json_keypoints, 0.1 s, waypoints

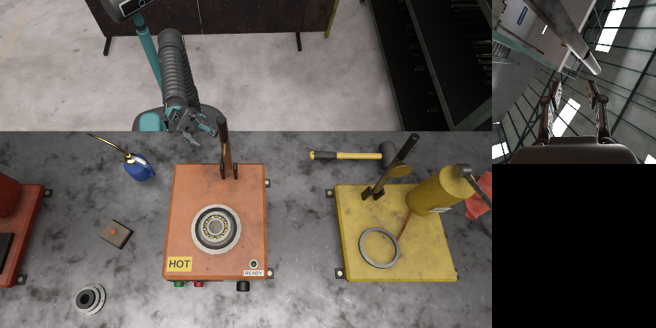R 148 -520 384, 32 -75 58, 59 63 50, 45. Camera 208 -902 994, 6 42 -91, 99 -16 0
{"arm": {"points": [110.6, -429.8, 314.3, 129.2, -540.3, 367.9, 167.5, -499.5, 400.0]}}

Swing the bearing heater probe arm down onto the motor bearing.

{"arm": {"points": [113.6, -435.2, 313.4, 135.3, -539.4, 377.8, 178.2, -495.7, 400.8]}}
